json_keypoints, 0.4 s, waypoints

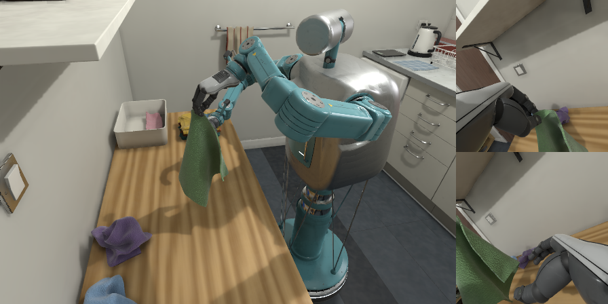R 499 -90 185, 8 97 -24, 100 -8 0, 58, tips 15 11 125, 21 83 125, 4 83 125. L 530 92 403, 35 -13 -93, -80 -55 -23, 0, tips 19 -45 121, 21 -58 125, 5 -53 123. Base. Camera 625 849 772, -19 -81 -56, -97 22 0
{"right": {"points": [490.2, -206.6, 213.6, 460.6, -87.3, 185.4, 537.9, -93.3, 185.4], "thumb": [15.0, 10.5, 124.7], "index": [21.2, 82.9, 125.3], "middle": [4.3, 83.3, 125.4]}, "left": {"points": [487.8, 107.5, 514.6, 521.7, 86.9, 400.9, 537.7, 97.9, 405.5], "thumb": [18.9, -45.0, 121.5], "index": [21.1, -58.4, 125.0], "middle": [4.9, -52.6, 123.0]}, "base": [0.0, 0.0, 0.000]}

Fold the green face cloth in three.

{"right": {"points": [464.4, -198.0, 208.0, 455.1, -74.6, 183.3, 530.7, -93.5, 183.4], "thumb": [15.1, 10.2, 124.7], "index": [21.1, 83.0, 125.3], "middle": [4.4, 83.4, 125.4]}, "left": {"points": [503.3, 99.4, 523.6, 526.7, 88.9, 406.0, 540.7, 102.8, 409.2], "thumb": [20.8, -74.1, 104.4], "index": [19.6, -32.7, 112.5], "middle": [5.0, -44.2, 118.3]}, "base": [0.0, -0.1, 0.000]}
